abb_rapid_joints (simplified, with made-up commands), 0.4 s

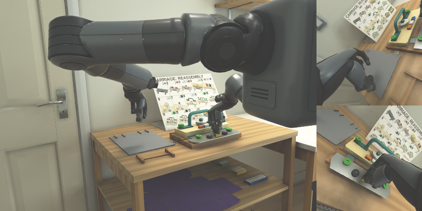R joints 70 48 -93 118 30 -66 92, 520 -4 57, -2 -1 -100, 98 19 -2, 0, tips 17 38 124, 24 51 125, 6 51 124, -13 40 66. L joints 22 92 -38 124 62 -40 35, 541 314 127, 1 -1 -100, -96 30 -1, 19, tips 17 -22 108, 26 -71 109, 6 -44 75, -13 -40 67. Torso joints 677. Base. Camera -395 467 356, 96 -23 -18, -24 -97 -4
T_ROB_R: MoveAbsJ [69.9,48.1,-92.9,117.6,30.4,-65.9,91.8], v10, fine, tool0;
T_ROB_R: g_MoveTo 0.0;
T_ROB_R: Set_thumb [16.5,38.4,124.1];
T_ROB_R: Set_index [23.8,51.0,124.7];
T_ROB_R: Set_middle [5.6,51.2,123.8];
T_ROB_R: Set_ring [-13.1,40.0,65.8];
T_ROB_L: MoveAbsJ [22.3,92.4,-38.5,123.8,62.2,-40.3,34.7], v10, fine, tool0;
T_ROB_L: g_MoveTo 18.9;
T_ROB_L: Set_thumb [17.4,-21.8,107.6];
T_ROB_L: Set_index [26.1,-70.7,109.2];
T_ROB_L: Set_middle [5.6,-43.6,74.6];
T_ROB_L: Set_ring [-13.1,-40.3,66.7];
Set_torso [677.3];
Set_base [0.0,0.0,0.0];

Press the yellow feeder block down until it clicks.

T_ROB_R: MoveAbsJ [68.9,47.5,-93.6,116.5,29.7,-65.1,91.9], v20, fine, tool0;
T_ROB_R: Set_thumb [17.4,46.5,120.7];
T_ROB_R: Set_index [23.9,47.4,123.7];
T_ROB_R: Set_middle [5.6,49.8,122.9];
T_ROB_R: Set_ring [-13.1,40.5,63.9];
T_ROB_L: MoveAbsJ [22.6,91.9,-38.6,123.3,62.5,-40.7,34.2], v10, fine, tool0;
T_ROB_L: g_MoveTo 19.1;
T_ROB_L: Set_thumb [17.5,-21.8,107.6];
T_ROB_L: Set_index [26.8,-71.0,109.2];
T_ROB_L: Set_middle [5.6,-43.7,74.7];
T_ROB_L: Set_ring [-13.2,-40.3,66.8];
